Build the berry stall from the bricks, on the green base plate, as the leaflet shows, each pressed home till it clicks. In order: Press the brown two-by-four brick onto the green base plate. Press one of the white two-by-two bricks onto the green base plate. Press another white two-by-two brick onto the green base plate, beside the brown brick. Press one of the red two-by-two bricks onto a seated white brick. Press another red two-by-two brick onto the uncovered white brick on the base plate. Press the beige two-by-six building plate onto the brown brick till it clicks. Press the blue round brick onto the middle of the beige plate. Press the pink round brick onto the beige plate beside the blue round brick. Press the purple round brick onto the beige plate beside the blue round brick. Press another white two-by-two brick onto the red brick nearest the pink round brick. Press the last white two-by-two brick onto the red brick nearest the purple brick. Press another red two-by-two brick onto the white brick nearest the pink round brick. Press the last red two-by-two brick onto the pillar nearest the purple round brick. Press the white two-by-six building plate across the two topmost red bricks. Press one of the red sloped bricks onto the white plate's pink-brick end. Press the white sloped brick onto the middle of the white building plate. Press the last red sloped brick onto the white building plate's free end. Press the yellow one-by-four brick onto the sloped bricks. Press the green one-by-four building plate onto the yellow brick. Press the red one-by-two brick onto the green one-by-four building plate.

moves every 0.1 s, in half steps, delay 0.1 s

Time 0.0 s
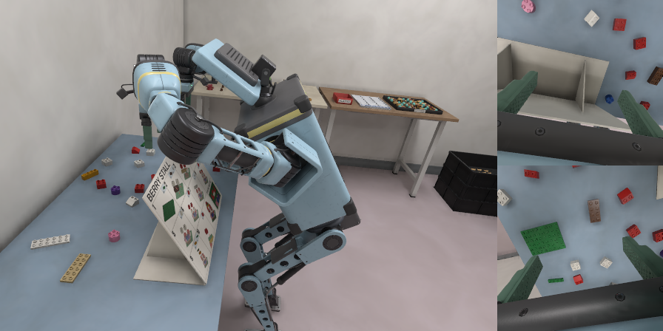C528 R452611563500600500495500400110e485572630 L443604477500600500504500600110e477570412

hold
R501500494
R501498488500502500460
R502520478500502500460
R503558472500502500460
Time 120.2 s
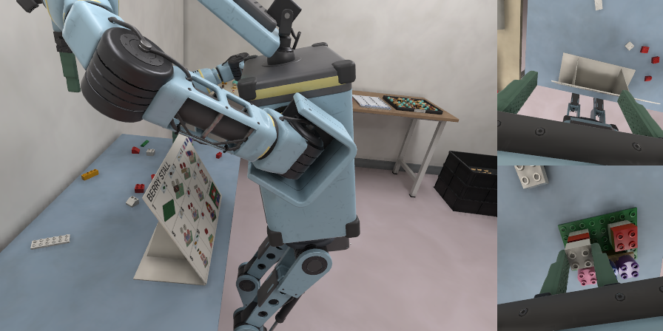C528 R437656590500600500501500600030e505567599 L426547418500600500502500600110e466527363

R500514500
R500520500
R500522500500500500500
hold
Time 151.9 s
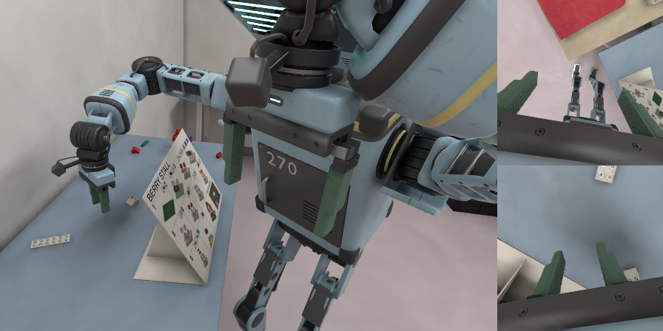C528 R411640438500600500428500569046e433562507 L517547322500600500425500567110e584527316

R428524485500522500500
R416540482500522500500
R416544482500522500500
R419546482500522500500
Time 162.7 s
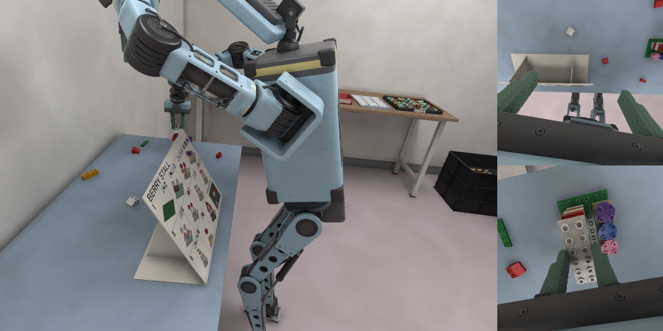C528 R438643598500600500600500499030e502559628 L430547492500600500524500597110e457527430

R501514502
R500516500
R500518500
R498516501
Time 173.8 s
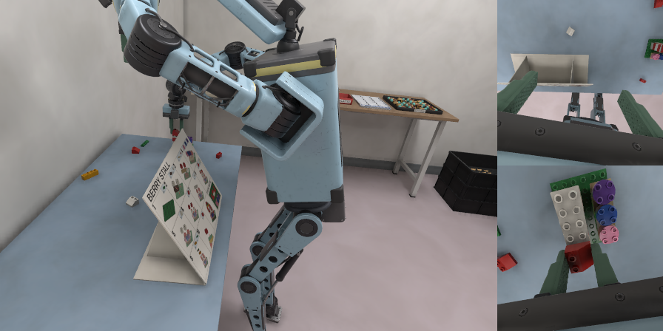C528 R438646590500600500600500499030e498559623 L430548492500600500524500597110e457528430

R500516500e497510497
R500518500
R500514500
hold
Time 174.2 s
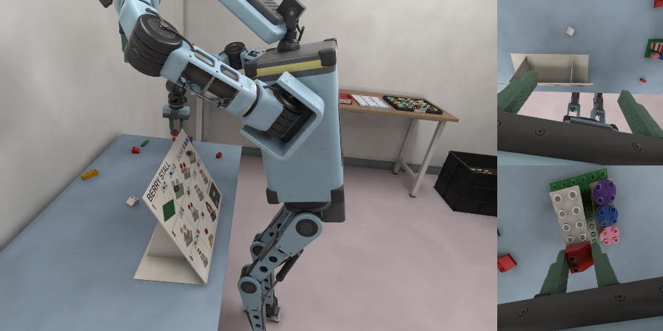C528 R438647590500600500600500499030e498560623 L431547492500600500524500597110e457528430

hold
R500508500 L497492499500510500500
R500500500502500499513 L499484496500520500460e508484498
Re498496494 L502492487500528500460e518476484
R500496500 L505506477500534500460e522476470
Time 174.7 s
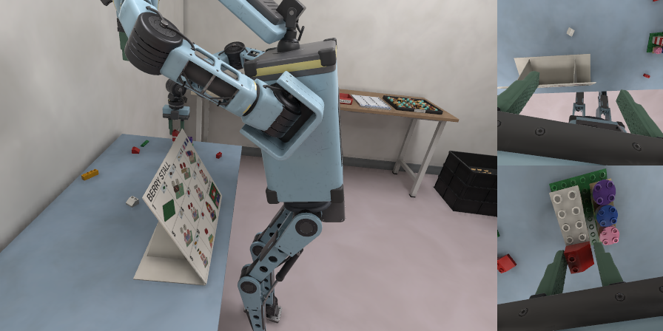C528 R437646590500600501600500499043e498559623 L431545491500600500537500593091e459525429

R504484499500500500500 L507526470500538500460e517492461
R498460501 L507528470501538502473e518494459
R498462501 L505534471500538500500e522492457
R505480503 L504542473500536500500e512504465
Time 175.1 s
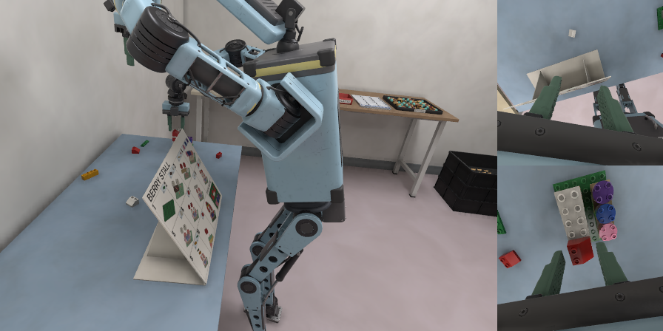C528 R438641590500600501600500499043e499556624 L432552485500600500562500579050e463523420

R524482516500502500500 L503544478500536500500e502520468
R550480530500504500500 L501546483500538500500e496528474
R568476541500508500500 L500548487500538500500e493530479
R576472547499508498500 L501546489500536500500e494530481
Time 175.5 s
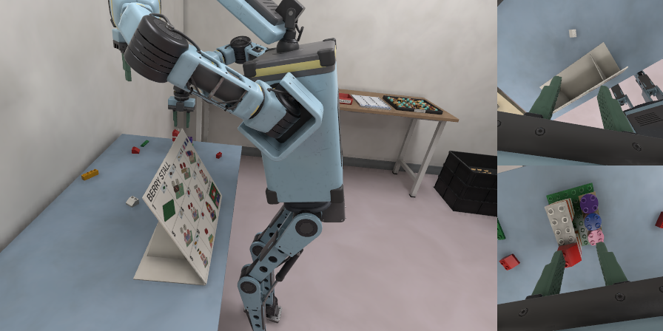C528 R447637596500600501600500496043e508552632 L432562481500600500581500558050e463528414

R578470549499508498500 L499548490500538500500e493526485
R578474547500508500500 L495550491500538500500
R571472545500510500500 L494548494500536500500
R565478540499510498500 L494550495500536500500
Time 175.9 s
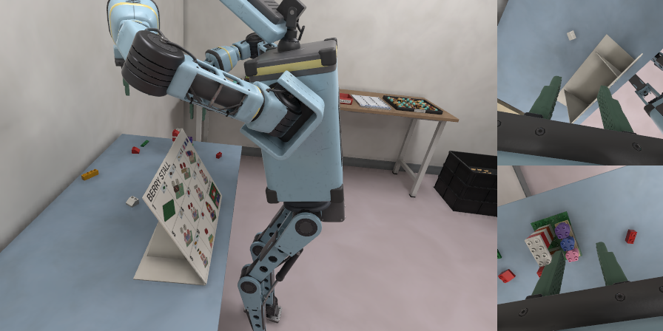C528 R464630606499600501599501489043e525549643 L432573479500600500594500533050e461534410

R550482532499506498500 L495548497498538501500
R537486524499504498500 L495548497500538500500
R518492511500504500500 L493548498500536500500
R507498502 L491550499500536500500
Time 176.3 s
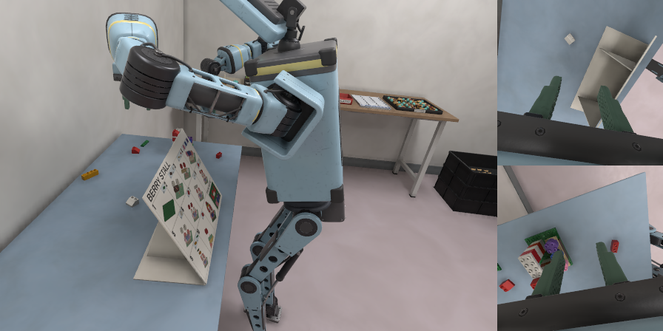C528 R472627611500600500599500485043e536549647 L431583478500600500600500505050e460541409

L492548501500538500500e495518497
L494548500500538500500e497514497
L494548502500536500500
L492546502500536500500
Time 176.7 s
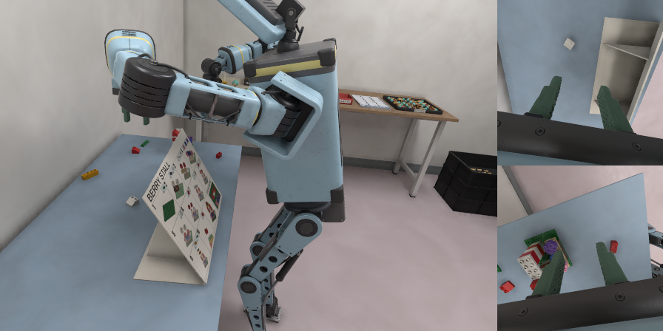C528 R472627611500600500599500485043e536549648 L429594478500600500597500476050e459545408

L492548501500538500500e492534501
L490548503500538500500
L490550503500536500500
L492548502500536500500
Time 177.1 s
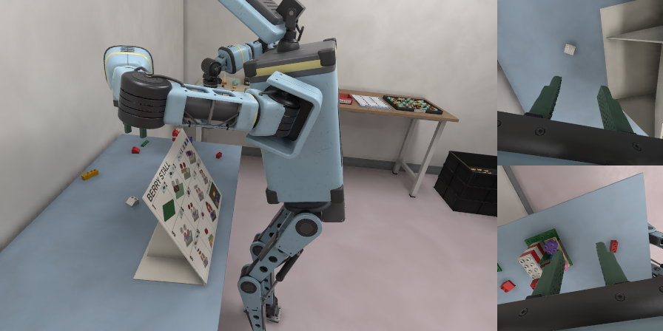C528 R472627611500600500599500485043e536549647 L427605479500600500586500450050e457552409

L492548502500538500500
L490548503501538502500
L491548505501536502500
L493548504500536500500
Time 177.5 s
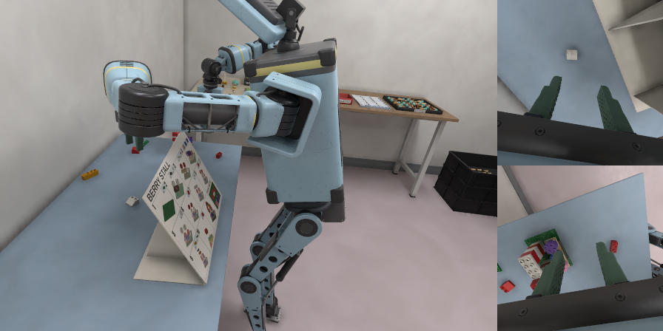C528 R472627611500600500599500485043e536549647 L425615480500600500569500427050e456557410

L492548502500538500500
L490548503500538500500e494516508
L491548505500536500500e494514508
L491548505500536500500e494518508
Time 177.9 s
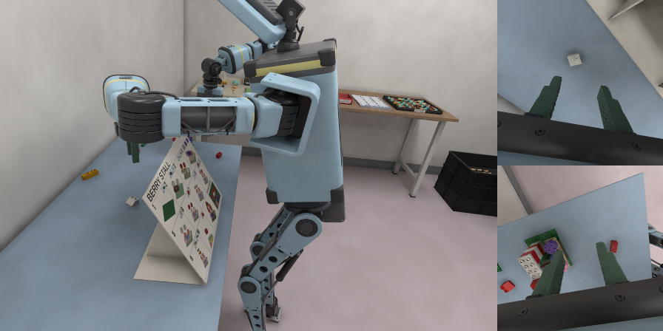C528 R472627611500600500599500485043e536550648 L423626480500600500546500411050e454561412

L492548502500538500500
L492548502500538500500
R500500500 L493546504501538502500
L491548505501538502500
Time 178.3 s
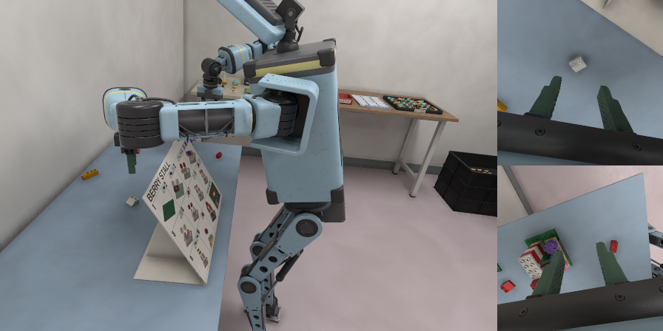C528 R472627611500600500599500485043e536550648 L422636481500600500518500402050e453566414

L490548503500536500500
L492548502500536500500
L494548502500538500500
L495546504500538500500e498514513
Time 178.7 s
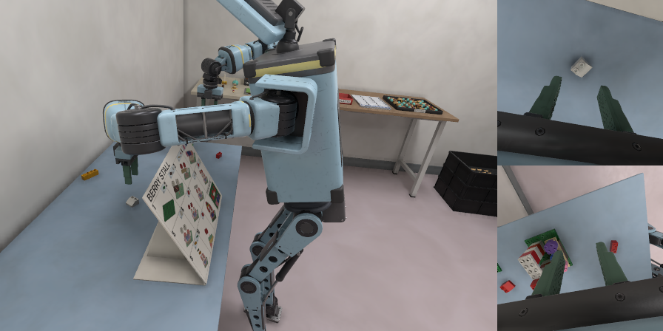C528 R472627611500600500599500485043e536550648 L420647482500600500489500401050e452571416

L494540502500536500500
L495536504501536502500
L498536501500538500500
L496526501500536500500
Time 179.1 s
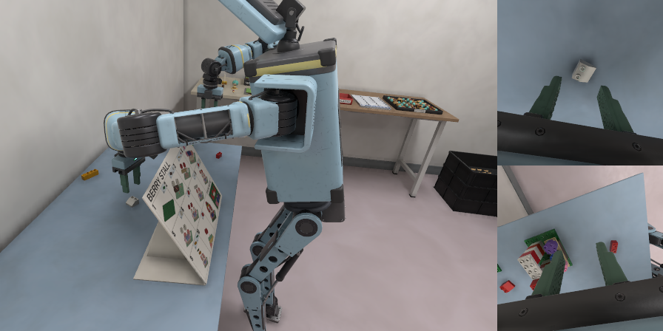C528 R472627611500600500599500485043e536549647 L419655482500600500462500408050e452575419

L498520501500530500500
L500518500501524502500
L500510500501514502500
L500504500500504500500
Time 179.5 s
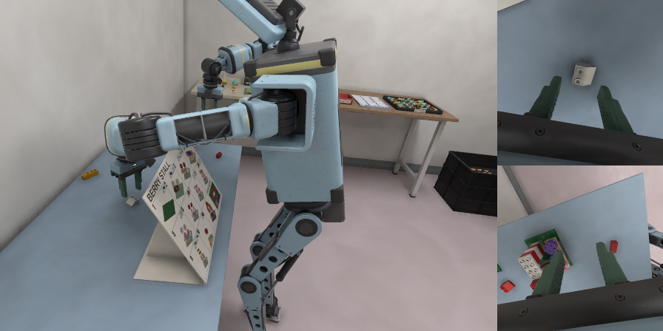C528 R472627611500600500599500485043e536549647 L419659482500600500446500416050e452576420

hold
hold
L503510495
L503522489500498500500
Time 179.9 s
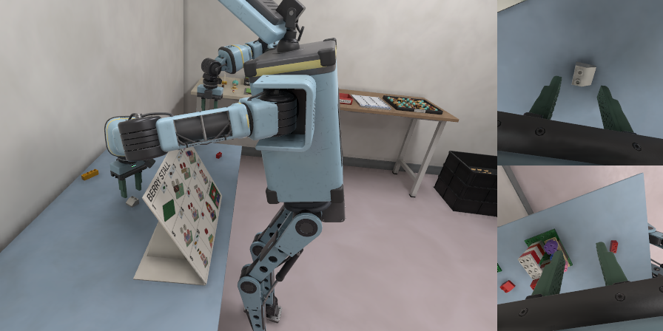C528 R472627611500600500599500485043e536549647 L419660482500600500446500416050e452577420

L501528489
L499528496
L500528500
L501528502e499508509
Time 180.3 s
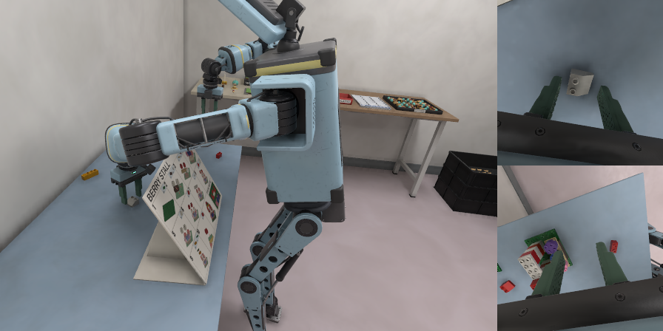C528 R472627611500600500599500485043e536549647 L419666481500600500447500416050e453580420

L501520502
L500510500
L499504498
hold
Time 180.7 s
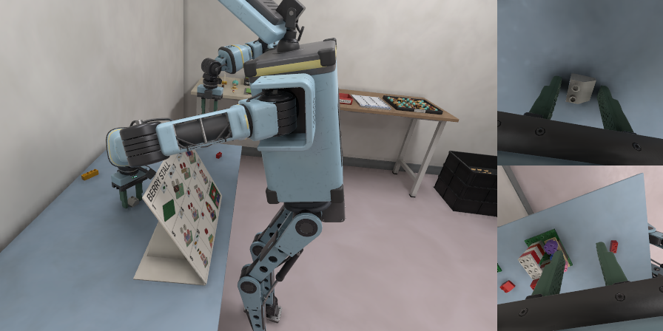C528 R472627611500600500599500485043e536549647 L419669481500600500446500416050e452581421

hold
L500500500500500500460
L500500500500500500460
L500500500500500500460
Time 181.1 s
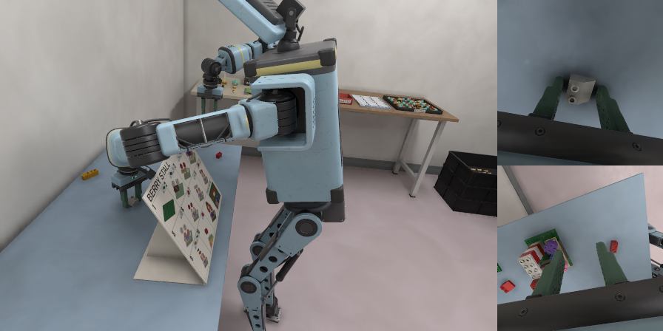C528 R472627611500600500599500485043e536549647 L419669481500600500446500416031e452581421

L500500500500500500469
hold
hold
L500488500
L502472499
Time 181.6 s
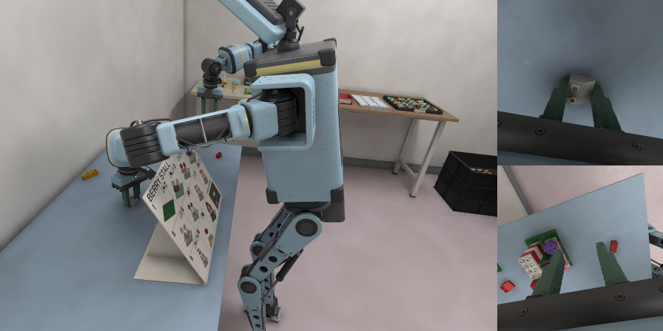C528 R472627611500600500599500485043e536549647 L419668481500600500446500416030e452581421

L501448496
L501428491
L501410489
L500402487e506448473
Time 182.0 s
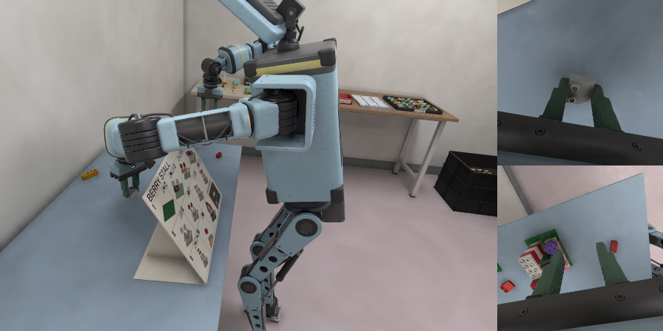C528 R472627611500600500599500485043e536549647 L419653479499600500446500416030e453574416

L502398487e507446475
L502400487e509452476
L502404487e509458481
L500410487
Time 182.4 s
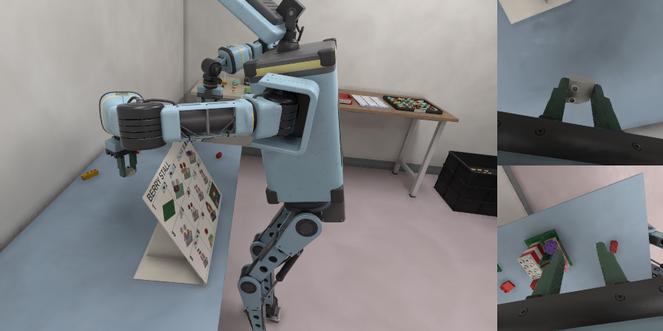C528 R472627611500600500599500485043e536549647 L419631476499600500446500416030e455563410

L501430491
L500448494
L501474496
hold
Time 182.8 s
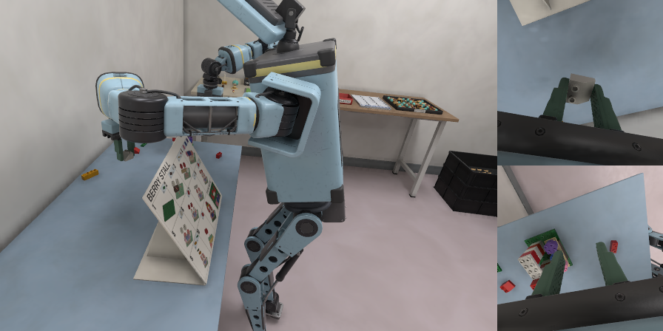C528 R472627611500600500599500485043e536550648 L420620475500600500446500416030e456558408

hold
hold
L501500502 B500498496
B499492485
B498485469
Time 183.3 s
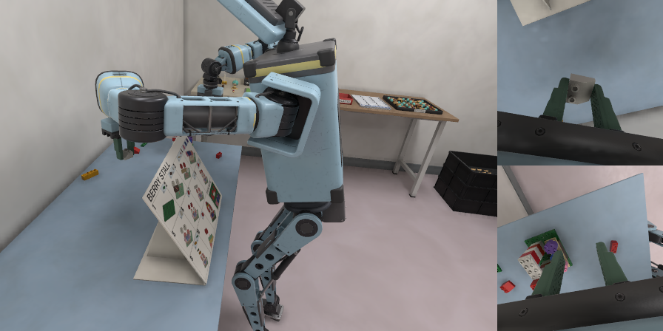C528 R473627612500600500599500484043e539549649 L420620476500600500446500416030e455558411

L502498506 B497478454
B496472444
B495469439
B495470439
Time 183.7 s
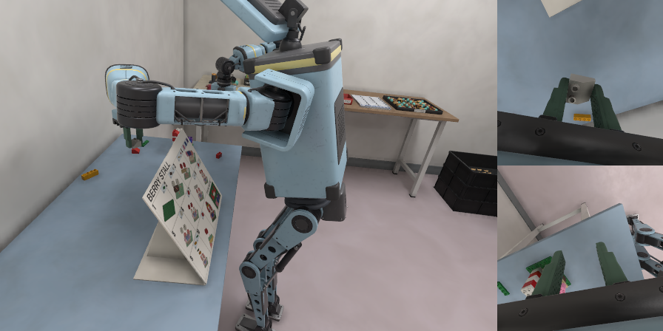C528 R494627632500600500595500470043e567550660 L421620506500600500434500425030e446558439

B495473444
B496478454
B498485468
B499493485
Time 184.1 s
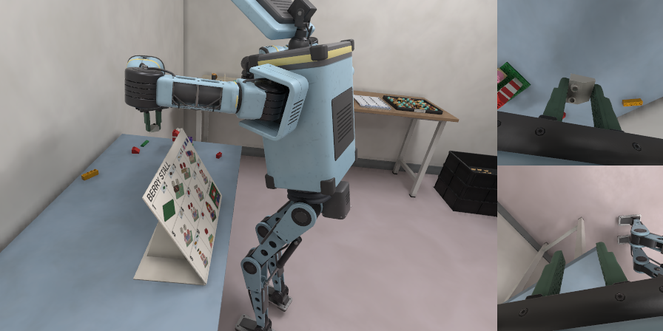C528 R520627651499600500589501455043e593550666 L428619537500600500423499436030e442558464

B501497491
B505494481
B510488463
B513482449
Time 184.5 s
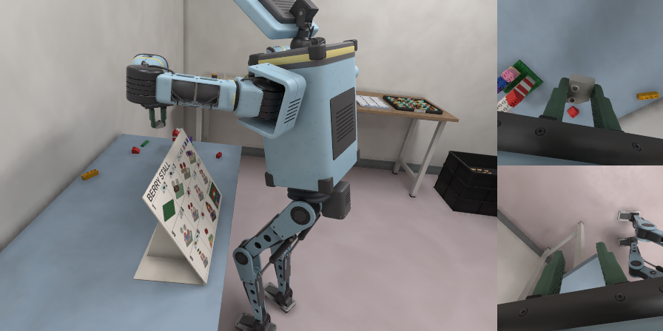C528 R527626654500600501587501450043e602549667 L428620546500600501420500440030e438558475

B515478439
B516477436
B515478437
B513481445
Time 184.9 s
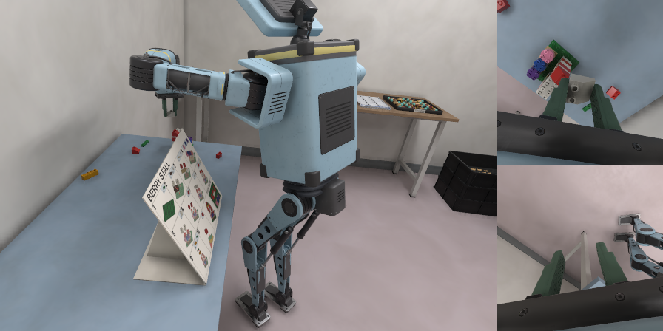C528 R551627672500600500576500435043e628550670 L435619584500600500410500456030e431558513

B510485458
B507491475
B502497491
hold
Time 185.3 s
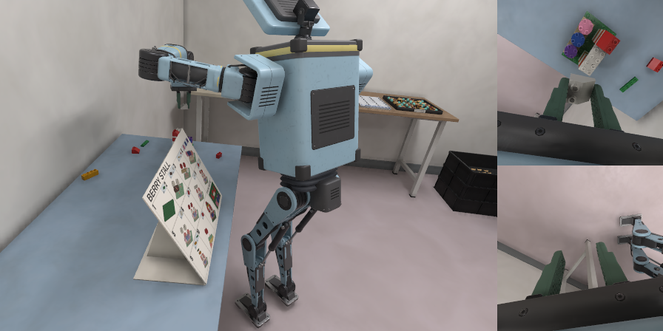C528 R568627680500600500569500427043e640550669 L443619605499600500406499467030e430558530

hold
hold
hold
R501502503
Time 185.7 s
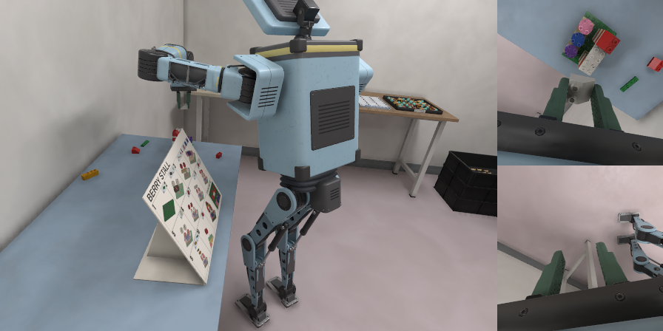C528 R567627679500600500569500427043e640550669 L442619604500600500406500466030e430558529

hold
hold
L500502500500490500500
L500504500500480500500
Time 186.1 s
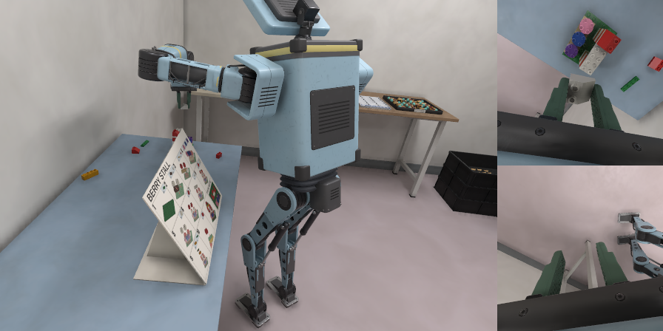C528 R567627679500600500569500427043e640550669 L442620604500600500406500465030e430558529

L498506499500470500500
L497506498500464500500
L499506497500462500500
L499506497500464500500
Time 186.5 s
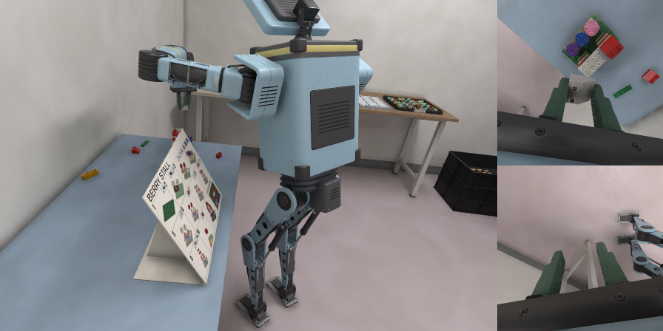C528 R567627679500600500569500427043e640550669 L442621604500600500417500444030e430559529

L498506499500462500500
L497508498500462500500e500498500
L498508496500462500500e499496497
L499508497500462500500
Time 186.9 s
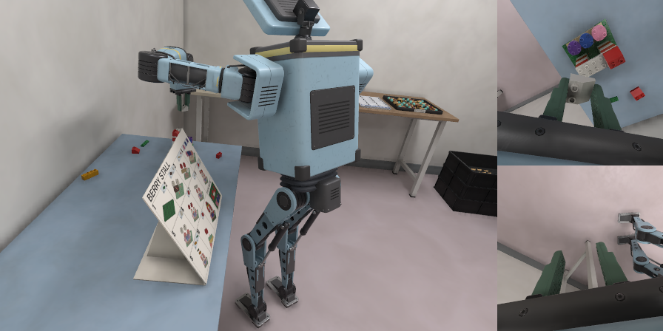C528 R567627679500600500569500427043e640550669 L442622603500600500436500423030e430559528

L498508499500462500500
L497510498500462500500
L498510496500462500500
L498512496500464500500
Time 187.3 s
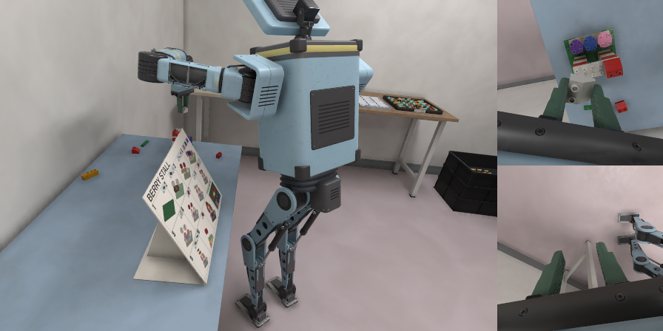C528 R567627679500600500569500427043e640550669 L441624603500600500461500408030e430560528

L498512496500464500500
L497512498500462500500
L497512498500462500500e499498497
L496512495500462500500
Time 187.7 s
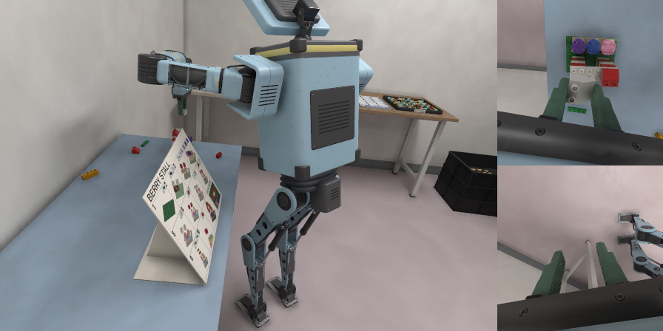C528 R567627679500600500569500427043e640550669 L441627602500600500489500401030e430561528

L498510496500462500500
L498512496500462500500
L497512498500462500500
L497510498500462500500
